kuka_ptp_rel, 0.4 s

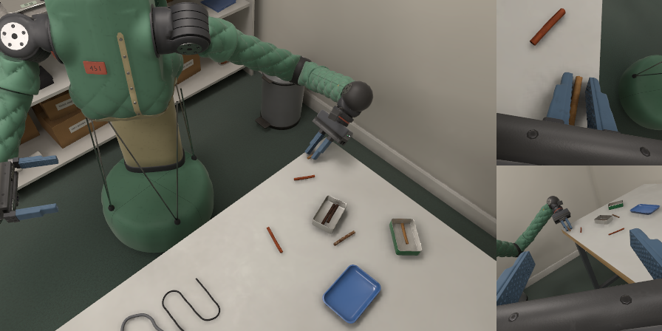R joints 41 21 -14 117 -71 76 -24, 655 -51 260, -14 99 -7, 99 13 -10, 110. L joints -30 47 54 124 -76 94 -50, 429 586 17, 36 -62 -69, -87 -50 0, 17. Torso joints 508. Camera 1217 294 949, -63 8 -77, 12 99 0

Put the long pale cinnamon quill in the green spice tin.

L: PTP_REL {A1 -0.06, A2 -0.18, A3 0.07, A4 0.13, A5 -0.23, A6 -0.18, A7 0.32}
L: GRIP(4.3)
